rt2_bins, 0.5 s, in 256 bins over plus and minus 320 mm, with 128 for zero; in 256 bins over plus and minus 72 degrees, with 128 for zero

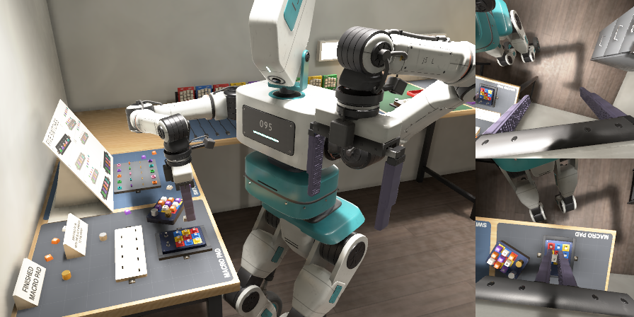R 369 -66 884, -9 4 -99, 45 89 -1, 14. L 344 398 1126, 0 0 -100, 0 100 0, 128. Base. Camera 857 723 1492, -58 -69 -43, -76 65 -1

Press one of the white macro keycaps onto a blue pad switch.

0 134 139 117 128 129 132 255 128 128 128 128 128 128 0 128 128 128
